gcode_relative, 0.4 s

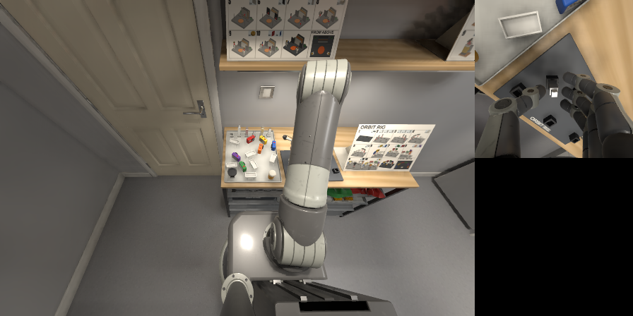R 554 -206 78, 7 -11 -99, 78 -61 12, 30, tips 0 -28 176, 30 25 178, 0 25 178, -30 25 178. Base. Camera 10 156 896, 55 -1 -84, -1 -100 0

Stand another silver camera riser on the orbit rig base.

G91 G1 X0.1 Y-0.1 Z0.5 A0.0 B0.0 C0.0 S69.9
M100 (thumb) 0.0 -31.1 6.2
M100 (index) 0.0 40.3 3.2
M100 (middle) 0.0 30.5 5.1
M100 (ring) 0.0 40.3 3.1
